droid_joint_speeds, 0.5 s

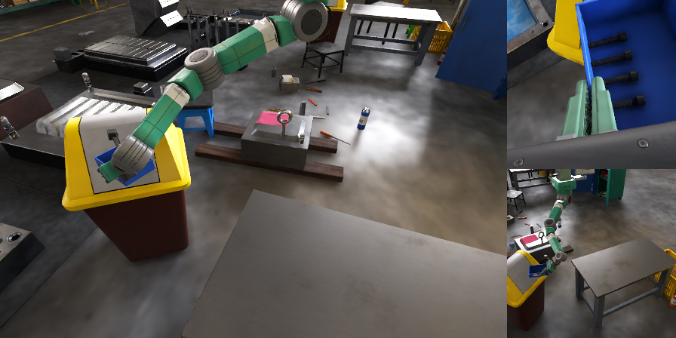R joints 142 72 -94 49 33 -91 -68, -440 -524 195, -71 20 -68, 29 96 -2, 4. Torso joints 41. Camera 175 -975 775, -24 71 -67, 94 33 1

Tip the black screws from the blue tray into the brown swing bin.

[0.06, -0.08, 0.22, -0.29, 0.06, 0.18, 0.30, 0.99, 0.000]
